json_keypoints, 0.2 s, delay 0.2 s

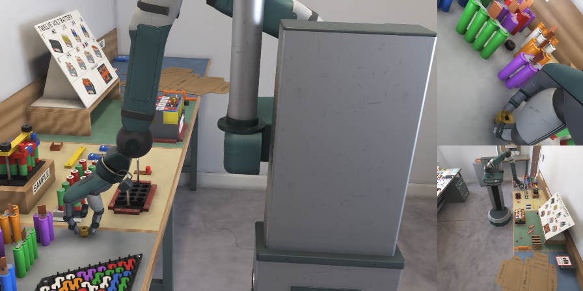R 9 504 841, 0 0 -100, -7 100 0, 7, tips 15 31 124, 15 62 125, 7 44 69. Base. Camera -929 188 1431, 93 3 -37, 4 -100 4
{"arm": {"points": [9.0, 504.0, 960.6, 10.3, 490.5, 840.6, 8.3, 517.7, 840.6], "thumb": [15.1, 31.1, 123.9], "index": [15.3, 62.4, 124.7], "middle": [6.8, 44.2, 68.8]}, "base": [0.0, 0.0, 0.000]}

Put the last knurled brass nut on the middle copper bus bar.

{"arm": {"points": [14.8, 504.2, 991.3, 15.8, 494.3, 871.3, 14.7, 514.3, 871.3], "thumb": [15.1, 34.1, 122.9], "index": [15.3, 59.5, 123.7], "middle": [6.8, 44.2, 65.8]}}
